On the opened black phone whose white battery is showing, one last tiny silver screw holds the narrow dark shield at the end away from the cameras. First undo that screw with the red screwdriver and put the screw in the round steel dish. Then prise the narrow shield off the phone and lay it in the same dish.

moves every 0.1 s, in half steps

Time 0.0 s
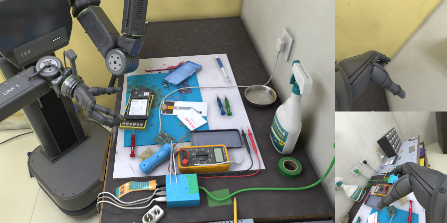C544 R462628390593533514510513401081t513490603i518589604m503590605r489590602l476588586e357622366 L518585518599517502502500400081t513510603i518411604m503410605r489410602l476412586e453646468

R498498502 L498498502
hold
Li501500500r500509501l500502501
Lm501500500r500536496l502520506
L498500500i502500500m502500500r502554473l505545497
Lr502545457l506552474
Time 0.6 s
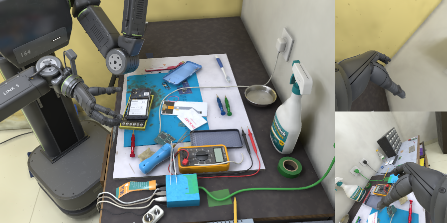C544 R462628390593533514510513401081t513490603i518589604m503590605r489590602l476588586e357622366 L518585518599517502502500400081t513510603i519411604m504410605r489445598l478433591e453646468

R498500500 Lr502522461l504534460
Ll502512467
Ll500501486
Lr500500498l501500498
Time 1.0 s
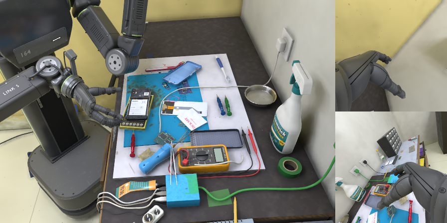C544 R462628390593533514511513401081t513490603i518589604m503590605r489590602l476588586e357622366 L518585517599517502502500400081t513511603i520411604m505410605r491467559l482468552e453646468

Rt506503501i500503499m500501500 Lr500500498l500500498
Rt531522501i501508497m500508499r500503499 Ll500499498
Rt549548489i503521488m500521494r499511496l498504498 Lr500500498
Rt544570472i504527481m500528489r497524487l495508494
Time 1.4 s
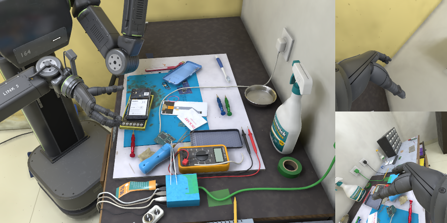C544 R462628390593533514511513401077t541507604i519597601m503598604r489593601l476588585e357622366 L518586517599517502502500400081t513511603i520411604m505410605r491467557l482467550e453646468

Rt511576460i504523481m500526486r496526483l492513488
Rt489555468i502514486m500519486l492512488 Lr500499499
Ri501503497m500508493r499507493l495507493
Rt492509495i499499501m500501499
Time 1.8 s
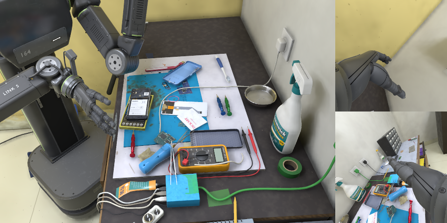C544 R462628390593533514511513401027t554582565i522618584m503626589r486619585l468599576e357622366 L518586517599517502502500400081t513511603i520411604m505410605r491466556l482467550e453646468

Rt495496504i494479516m500477514r500491508l499499501
Rt493483510i492451523m500438513r502457517l501481510
Rt483471509i494432518m501417483r504424498l508448505
Rt472464501i497445507m502437464r506427466l513437481
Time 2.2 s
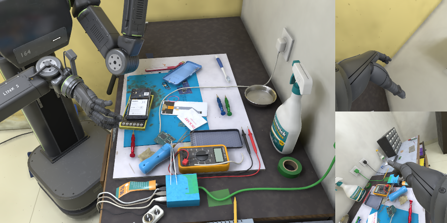C544 R462628390593533514511513401000t547575572i514576607m503566602r487576601l470578587e357622366 L518586517599517502502500400081t513511603i520411604m505410605r491466556l482467550e453646468

Rt472464497i500467498m502470465r505457457l511454466
Rt476464496i500487498m501494484l507482468
Rt477463493i500492498l503498485
Rt480465493m500499495r500500495l501500494
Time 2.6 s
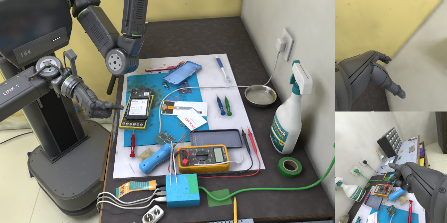C544 R462628390593533514511513401000t541574576i512552607m505537567r492534559l481532552e357622366 L518586518599517502502500400081t513511603i520411604m505410605r491466556l482467550e453646468

R500500498498494500500t480464491i499494499 L506498487500504502500e506504509
R499504494494486503500t482465491i498495498 L515498463503512508500e517510523
R499510486489476504500t487463486 L530498431504522513500e518504519
R500514480485466507500t491469494i498496498 L541498403508532519500e507488495
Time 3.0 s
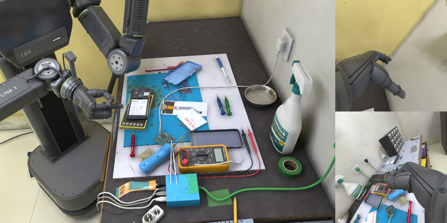C544 R462629389592534519516511402000t527549569i514544606m505536563r492534555l481532550e355621366 L520585513598520498498501400081t513511603i520411604m505410605r491466556l482467550e455647470

R500518476483458507500i498499499 L549498381510538523500e494470467
R499520474481454510500t497497499i498498499 L551498371511542524500e485458450
R499520474481452510500t499498499 L550498365510544523500e482454448
R501520473481452510500 L548498365510546521500e483454452
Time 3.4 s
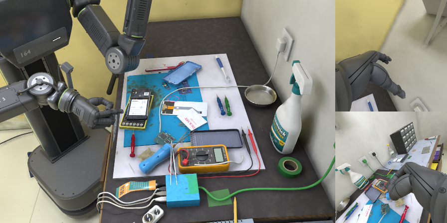C544 R462632386584541536538503408000t522538567i514540604m505536563r492534555l482532550e347617364 L528586493592533480477505403081t513511603i520411604m505410605r491466556l482467550e453642464

R502520475481452510500i497502500 L542498362511548518500e484460458
R502520475481452510500 L533498360511550514500
R502518475481452510500t499500499i498502500 L521498360512550510500
R502518475481452510500i498501500 L511498362511552504500i500501500
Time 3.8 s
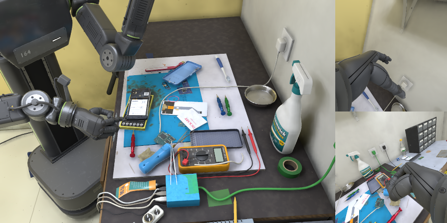C544 R462636383571549550559498419000t521536568i515539604m505536563r492534555l482532550e344609362 L533586473583541462455507411081t513511603i520411604m505410605r491466556l482467550e451636458

R504518479481452510500i499501500 L501498364510552500500t500494501i500509501m500506500e488496490
R506518477481454508500t499500499 L494498367509552496500t500489501i500514501m500512500e496504501
R505514471479456508500i499501500e598328537 L489498372509552494500t500489501i500514501m500512500e504512509
R502512465479458508500e602360548 L483500375507554493500t500488500i500512500m500512500e511516518
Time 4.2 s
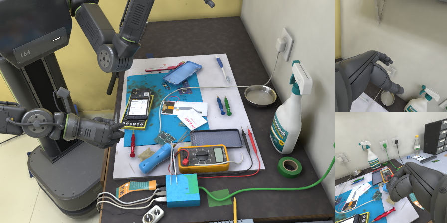C544 R463640380552558563580493440000t520536568i515538604m505536563r492534555l482532550e353588364 L533586448568545442431513429066t513501605i520424605m505421605r491466556l482467550e450636457

R500514465477456510500i499501500e594410546 L478500378506554489500t500488500i500511500m500512500e519522527
R499518474478454512500i498503501e579462534 L470500379506552487500t500487500i500511500m500512500e532526539
R500522478480452512500e567498522 L465498385505552483500t500487500i500505500m500512500e542528551
R501522482480452512500i498502500e560520515 L458498392503550481500t500496500i500505500m500505500e550528562
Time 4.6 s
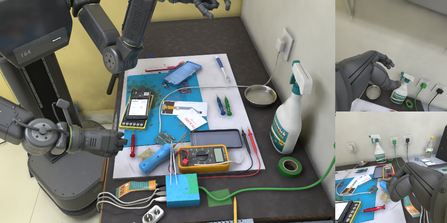C544 R463642375536566566591491459000t520536568i515539604m505536563r492534555l482532550e366577370 L530586430554544428416519448042t513489605i520436606m505433605r491466556l482467550e454639462

R501522482480452512500t499501499i499501500e555536510 L447504398502550479500t500497500m500505500e551528570
R503522481480454512500e553546511 L433510402504550479500t500501500i500501500m500501500e545526565
R503522481480454512500i499499500e555556510 L419524405509548482500t500490499i500505499m500506499r500500499l500500499e540522564
R505522481480454512500t499500500i500499500e557564514 L410538409516544487500t500498500i500501500m500501500r500501500l501500500e542514561
